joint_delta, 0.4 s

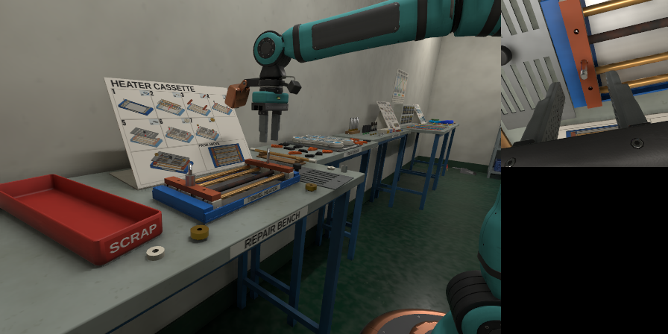R joints -39 -5 103 0 82 11, 490 342 123, -1 0 -100, -46 89 0, 44. Camera -136 673 217, 89 -39 -25, -40 -92 3

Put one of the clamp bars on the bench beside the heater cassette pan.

R501507559500433499500
